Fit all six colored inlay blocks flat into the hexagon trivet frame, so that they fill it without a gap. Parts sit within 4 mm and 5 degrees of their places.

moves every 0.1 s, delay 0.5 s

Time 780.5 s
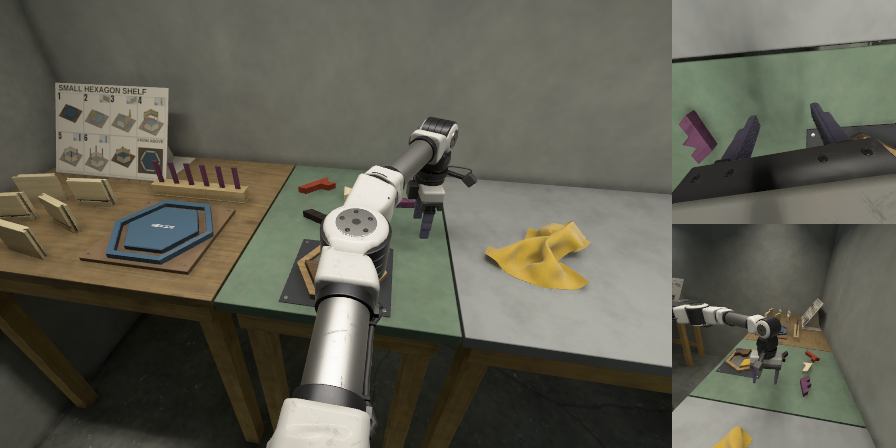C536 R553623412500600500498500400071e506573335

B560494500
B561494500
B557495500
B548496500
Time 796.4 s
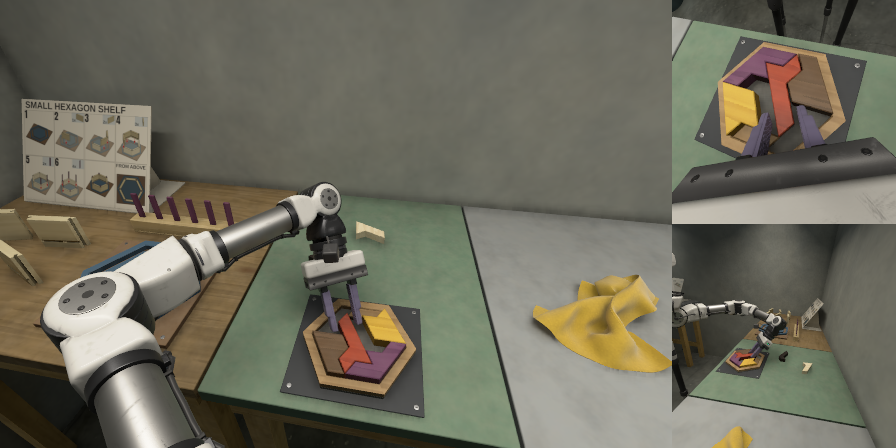C536 R505630343521577440406500466036e433582311

R492502547518483509500e504479500
R491502551519481511500e506478501
R491502552518480513500
R490503552517481514500
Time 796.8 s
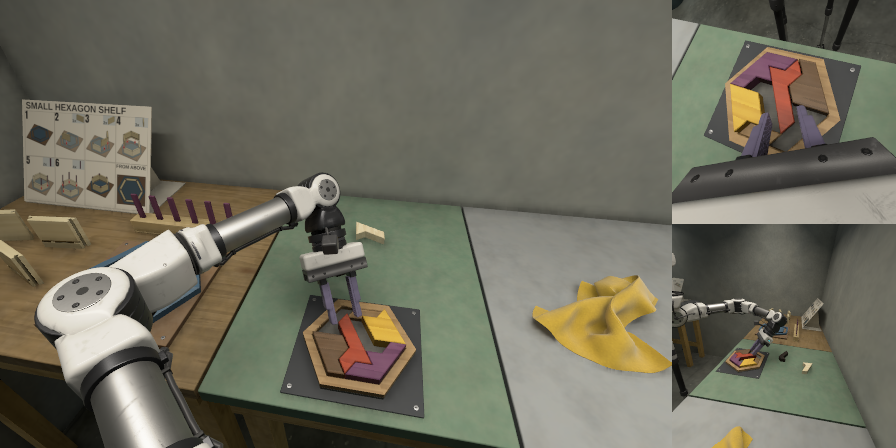C536 R505623347522581445407500462036e433577310

R490506552517481516500
R490507544514484514500
R493506532510488511500
R495505519506492507500
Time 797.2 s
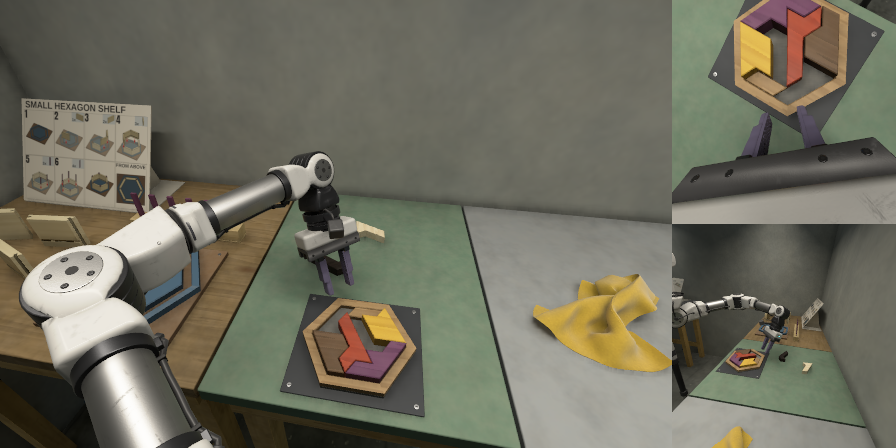C536 R502623366521594473420500440036e435568311

R498502508
R499501502
R500500500501500500500
hold
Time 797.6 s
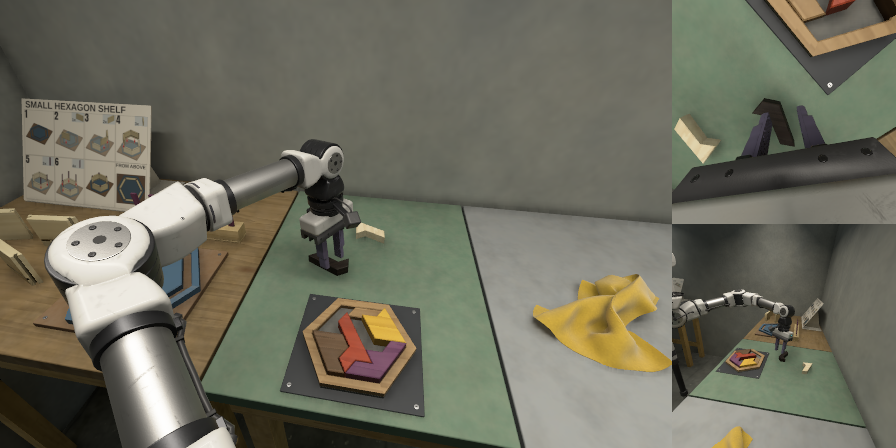C536 R497625386505600496437500422036e442562315

hold
R500507500
R499514499
R499516499
